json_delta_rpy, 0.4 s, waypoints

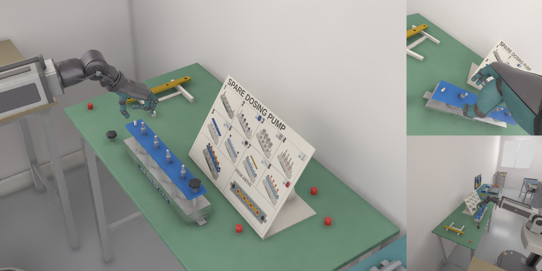R 651 -66 194, 1 0 -100, 99 -15 1, 58, tips 15 11 122, 24 84 123, 6 84 123, -8 32 78, -18 32 70. Base. Camera 146 -1387 1220, 38 68 -63, 87 -49 -1

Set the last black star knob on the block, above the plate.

{"arm": {"position": {"x": -14.7, "y": 98.7, "z": -7.3}, "rotation": {"roll": 0.2, "pitch": 0.4, "yaw": 25.9}, "grip": 0.62, "thumb": {"thumb_x": -0.6, "thumb_y": -0.8, "thumb_z": -0.2}, "index": {"index_x": -0.1, "index_y": 0.2, "index_z": -0.1}, "middle": {"middle_x": 0.2, "middle_y": 0.8, "middle_z": 0.4}, "ring": {"ring_x": 0.0, "ring_y": -0.1, "ring_z": -0.4}, "little": {"little_x": 0.4, "little_y": 0.2, "little_z": -0.4}}}
